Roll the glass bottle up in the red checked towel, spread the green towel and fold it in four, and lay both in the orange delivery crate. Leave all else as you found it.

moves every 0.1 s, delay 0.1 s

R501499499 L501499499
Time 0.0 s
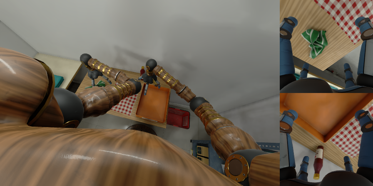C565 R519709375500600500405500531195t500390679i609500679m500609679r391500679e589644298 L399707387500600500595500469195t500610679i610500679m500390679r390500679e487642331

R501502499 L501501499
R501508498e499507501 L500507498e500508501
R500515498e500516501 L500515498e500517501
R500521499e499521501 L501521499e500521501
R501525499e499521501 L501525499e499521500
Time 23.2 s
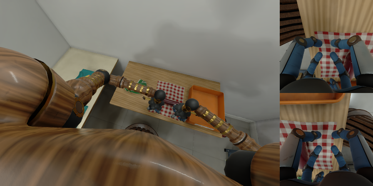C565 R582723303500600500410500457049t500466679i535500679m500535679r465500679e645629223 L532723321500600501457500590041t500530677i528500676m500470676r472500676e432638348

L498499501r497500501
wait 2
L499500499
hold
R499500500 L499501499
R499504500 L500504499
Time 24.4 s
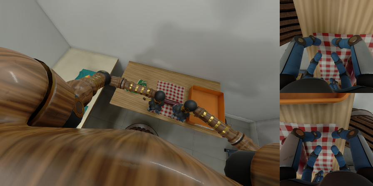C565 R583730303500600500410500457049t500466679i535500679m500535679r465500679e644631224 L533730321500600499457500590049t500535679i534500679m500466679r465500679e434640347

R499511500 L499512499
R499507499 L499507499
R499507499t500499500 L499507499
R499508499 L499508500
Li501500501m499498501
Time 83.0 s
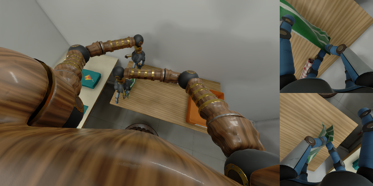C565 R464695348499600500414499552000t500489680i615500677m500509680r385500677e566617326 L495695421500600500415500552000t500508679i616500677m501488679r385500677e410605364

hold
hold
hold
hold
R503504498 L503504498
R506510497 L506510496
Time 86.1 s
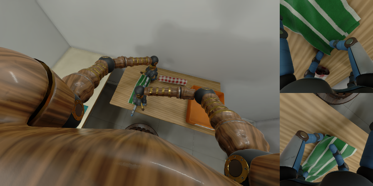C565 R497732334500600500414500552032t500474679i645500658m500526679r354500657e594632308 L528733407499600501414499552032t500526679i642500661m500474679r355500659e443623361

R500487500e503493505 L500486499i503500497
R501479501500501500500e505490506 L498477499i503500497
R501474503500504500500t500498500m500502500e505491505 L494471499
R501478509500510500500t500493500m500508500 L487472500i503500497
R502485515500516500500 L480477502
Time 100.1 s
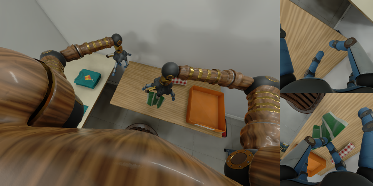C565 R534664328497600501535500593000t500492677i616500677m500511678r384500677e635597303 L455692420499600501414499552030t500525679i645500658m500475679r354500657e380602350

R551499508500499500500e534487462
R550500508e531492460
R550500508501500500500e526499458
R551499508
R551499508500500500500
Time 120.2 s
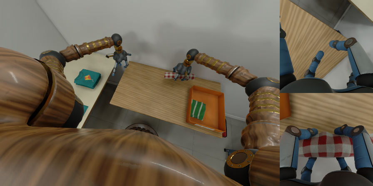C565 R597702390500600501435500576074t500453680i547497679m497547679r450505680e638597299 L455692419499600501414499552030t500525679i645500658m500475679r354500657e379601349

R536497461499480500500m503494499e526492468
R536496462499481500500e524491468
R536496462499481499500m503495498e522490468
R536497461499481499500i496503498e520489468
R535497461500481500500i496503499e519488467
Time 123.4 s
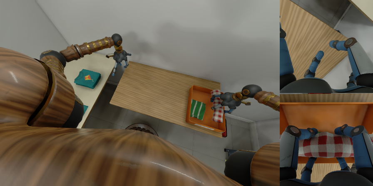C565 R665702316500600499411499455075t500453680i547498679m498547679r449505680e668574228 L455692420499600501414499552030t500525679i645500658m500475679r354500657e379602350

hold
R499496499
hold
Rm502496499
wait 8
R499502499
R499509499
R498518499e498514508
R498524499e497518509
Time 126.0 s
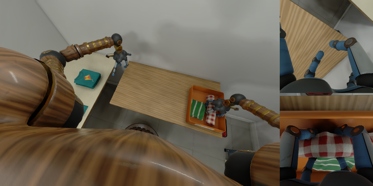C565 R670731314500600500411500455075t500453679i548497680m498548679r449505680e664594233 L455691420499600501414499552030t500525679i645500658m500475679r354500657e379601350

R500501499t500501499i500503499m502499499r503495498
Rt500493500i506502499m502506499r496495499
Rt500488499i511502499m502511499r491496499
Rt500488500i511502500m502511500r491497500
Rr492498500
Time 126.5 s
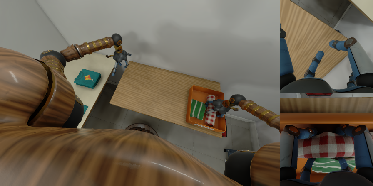C565 R671732314500600500411500455084t500448679i552499679m499552679r447501679e664595233 L455692420499600501414499552030t500525679i645500658m500475679r354500657e379601350

Rt500497500i503501500r497499500
Rm500501500
Rr501500500
hold
R499499499
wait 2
R499494499
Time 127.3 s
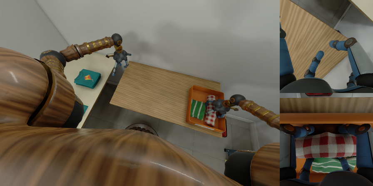C565 R671732314500600500411500455098t500441679i559500679m500559679r441500679e664595233 L455692420499600501414499552030t500525679i645500658m500475679r354500657e379601351

R499488499
R500481499e504486502
R500475499
R499470499
R498469499
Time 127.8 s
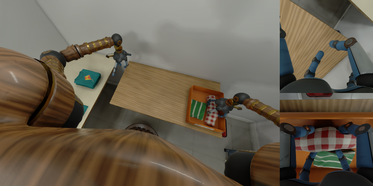C565 R671723314500600500411500455098t500441679i559500679m500559679r441500679e666589232 L455692420499600501414499552030t500525679i645500658m500475679r354500657e379602350

R498466500
R497464500
R494461501e505473501
R492458502e504471501 Le502498503
R491455503
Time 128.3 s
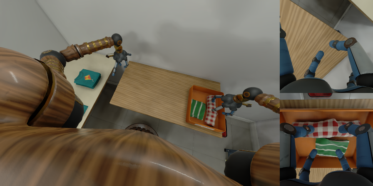C565 R669703315500600501411501455098t500441679i559500679m500559679r441500679e668575228 L455691420499600501414499552030t500525679i645500658m500475679r354500657e379601351

R490455502
R490457502
R491460502e501475502
R493470502
R495481501
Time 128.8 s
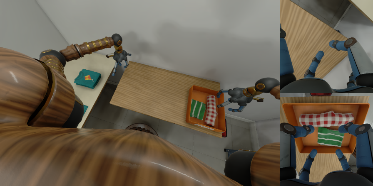C565 R664680316500600501411501455098t500441679i559500679m500559679r441500679e669560224 L455692420499600501414499552030t500525679i645500658m500475679r354500657e379601351

R498491500
hold
hold
hold
hold
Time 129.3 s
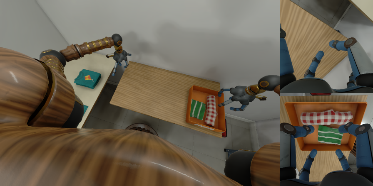C565 R664677317500600500411500455098t500441679i559500679m500559679r441500679e669557224 L455692420499600501414499552030t500525679i645500658m500475679r354500657e379601351

hold
hold
hold
hold
hold
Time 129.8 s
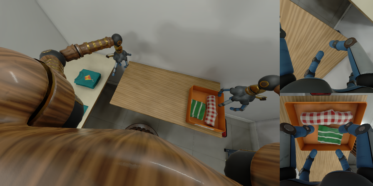C565 R664677317500600500411500455098t500441679i559500679m500559679r441500679e669557224 L455692420499600501414499552030t500525679i645500658m500475679r354500657e379601351

hold
hold
hold
hold
hold
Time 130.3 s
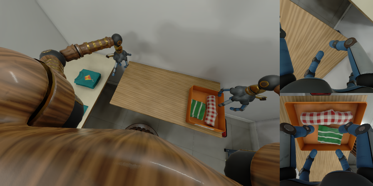C565 R664677317500600500411500455098t500441679i559500679m500559679r441500679e669557224 L455692420499600501414499552030t500525679i645500658m500475679r354500657e379601351

done
